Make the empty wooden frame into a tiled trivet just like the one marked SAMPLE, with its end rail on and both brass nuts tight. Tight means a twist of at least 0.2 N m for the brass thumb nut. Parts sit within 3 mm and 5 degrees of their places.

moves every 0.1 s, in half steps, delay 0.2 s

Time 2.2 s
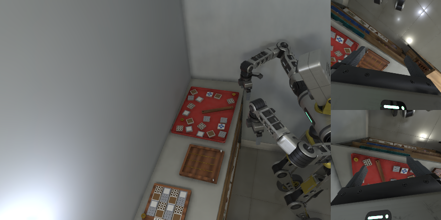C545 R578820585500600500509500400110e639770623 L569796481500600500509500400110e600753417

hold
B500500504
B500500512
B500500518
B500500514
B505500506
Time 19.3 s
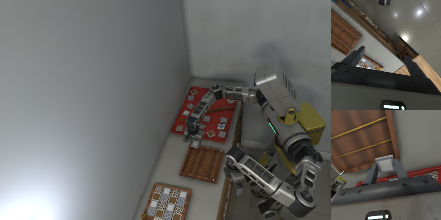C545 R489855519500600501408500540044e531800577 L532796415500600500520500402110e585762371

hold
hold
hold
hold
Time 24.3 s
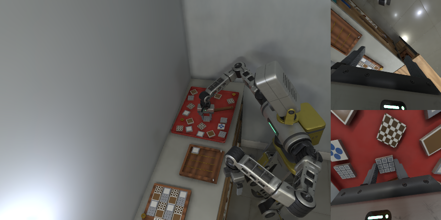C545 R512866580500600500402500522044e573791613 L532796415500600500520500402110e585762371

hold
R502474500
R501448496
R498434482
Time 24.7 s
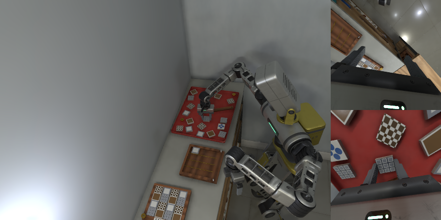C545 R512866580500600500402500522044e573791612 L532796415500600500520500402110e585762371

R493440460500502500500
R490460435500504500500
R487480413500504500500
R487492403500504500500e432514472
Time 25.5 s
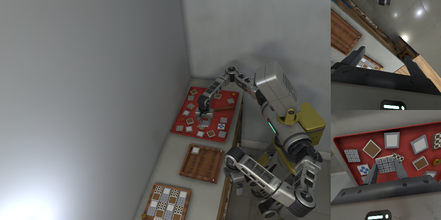C545 R508851554500600500403500526044e560793607 L532796415500600500520500402110e585763371

R484506399498504500500
R486510399500504500500
R486510399500504500500
R487512401500504500500
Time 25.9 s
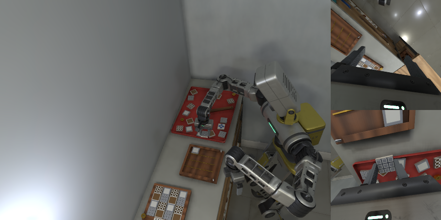C545 R505852532500600500404500529044e545797595 L532796415500600500520500402110e585762371

R486512407498504500500
R490510426498504502500
R493506450
R497504476500502500500
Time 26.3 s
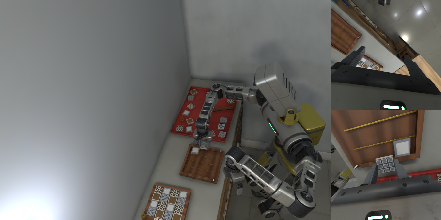C545 R503855511501600500405501532044e533801579 L532796415500600500520500402110e585762371

R498500492
hold
hold
R500500500
R500504500498500500500
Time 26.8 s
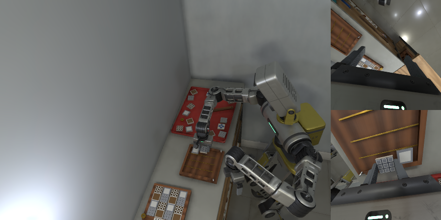C545 R502855507500600500406500534044e530802573 L532796415500600500520500402110e585763371

R500520500493500504500
R500534498485500505500
R500532500489500504500
R498522502
R491512504
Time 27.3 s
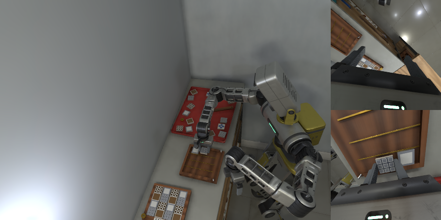C545 R502859506498600495406500534044e532804576 L532796415500600500520500402110e585763371

R483504508
R485502507507500496500
R491504506515500495510
R495504503514500497505
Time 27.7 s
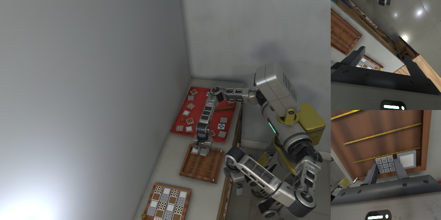C545 R500862507498600493406500534044e532806577 L532796415500600500520500402110e585763371

hold
R500500500500500500500
hold
R500500500
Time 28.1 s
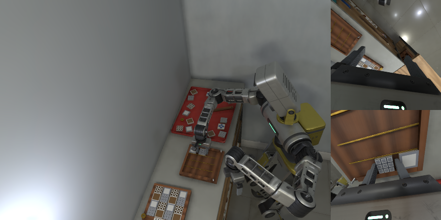C545 R499863508500600500406500534049e530805573 L532796415500600500520500402110e585763371

hold
hold
R500474502
R501450506
R502446526500508500500
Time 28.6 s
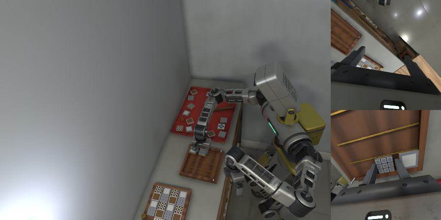C545 R499863508500600500406500534049e530805573 L532796415500600500520500402110e585763371

R503460551500514500503
R504474577500520500500
R504486595500526500503
R507496607500530500500
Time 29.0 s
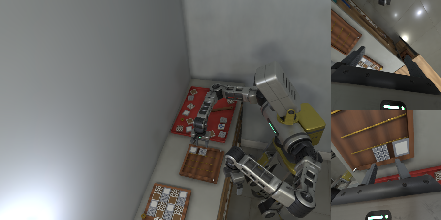C545 R499853516500600500408500540052e532801578 L532796415500600500520500402110e585763371

R507500609500530500500e558480569
R507506607500530500500
R506510605500530498504
R506516605500528498500
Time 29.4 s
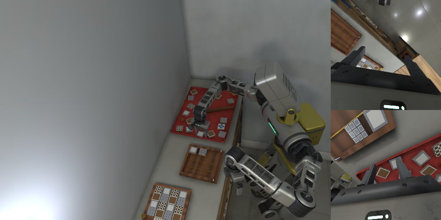C545 R501852538499600500419500559055e543798594 L532796415500600500520500402110e585762371

R505516599502526500500
R504514577502522500500
R503510553500514500500
R500504527500508500500
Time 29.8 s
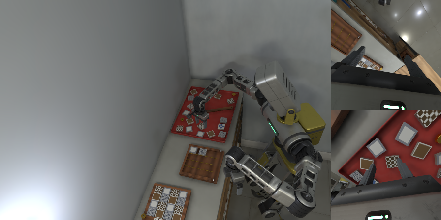C545 R502855559500600500433500574059e556795604 L532796415500600500520500402110e585762371

R500502510
hold
hold
R500524498
R500546498
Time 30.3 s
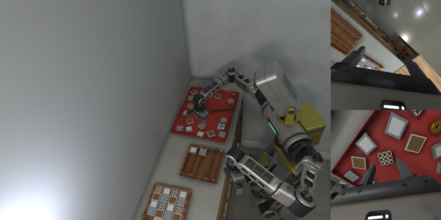C545 R502856564500600500437500577059e560794607 L532796415500600500520500402110e585762371

R500552500
R500542500
R500524500
hold
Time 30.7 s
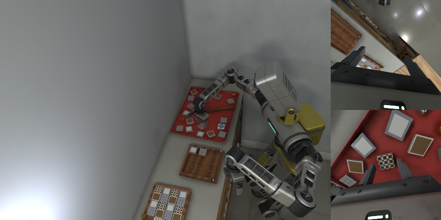C545 R502863564500600500437500577059e560796606 L532796415500600500520500402110e585762371

hold
R500500500500500500478
hold
hold
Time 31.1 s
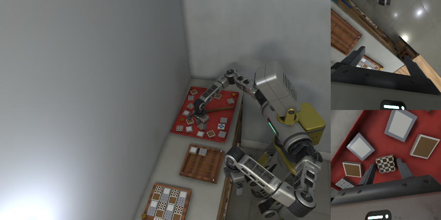C545 R502866564500600500437500577059e559797606 L532796415500600500520500402110e585762371

hold
R500500500500500500491
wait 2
R500474500
R502448498500498500500
R504434481500494500500
